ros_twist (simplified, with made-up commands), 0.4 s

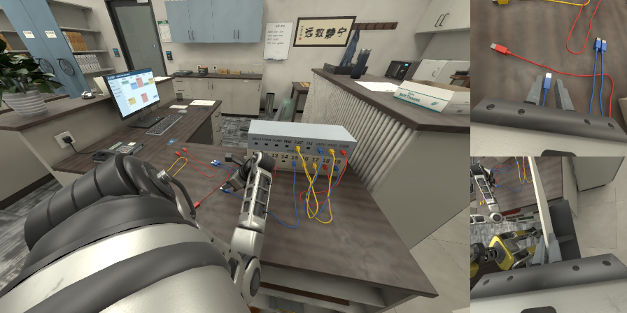R 452 -323 329, 4 58 -81, 77 -54 -35, 4. L 323 462 48, -28 58 -76, 90 44 0, 25. Base. Head 55 35. Camera 91 72 502, 47 67 -57, 82 -57 0

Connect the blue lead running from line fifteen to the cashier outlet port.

right_twist: {linear: {x: 0.000, y: 0.000, z: 0.000}, angular: {x: 0.00, y: 0.00, z: 0.00}}
right_gripper: {position: 0.000}
left_twist: {linear: {x: 0.003, y: -0.002, z: -0.067}, angular: {x: 0.00, y: 0.00, z: 0.00}}
left_gripper: {position: 0.025}
cmd_vel: {linear: {x: 0.000, y: 0.000}, angular: {z: 0.000}}
head: {pan: 0.00, tilt: 0.00}
